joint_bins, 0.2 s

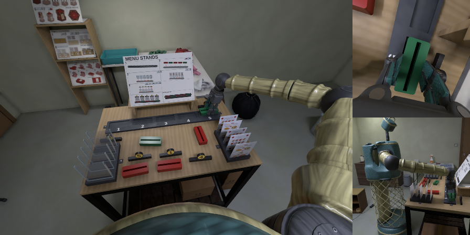R joints 92 66 74 91 94 66 -57, 776 -490 24, 12 13 -98, 98 -16 10, 49. Torso joints 694. Base. Head -19 44. Camera 128 -28 681, 68 -23 -69, -32 -95 0

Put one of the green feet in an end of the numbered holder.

127 129 127 131 125 125 131 81 128 128 128 128 128 128
